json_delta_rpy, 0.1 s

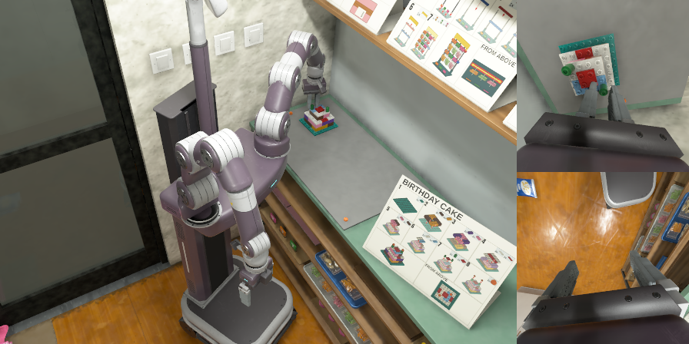R 325 -253 966, 0 0 -100, 0 100 0, 94. L -54 648 930, 0 0 -100, -71 -70 0, 23. Base. Camera 821 -866 2231, -44 56 -70, 80 60 -2

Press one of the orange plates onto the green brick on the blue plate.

{"left": {"position": {"x": 0.1, "y": -0.2, "z": 1.0}}}
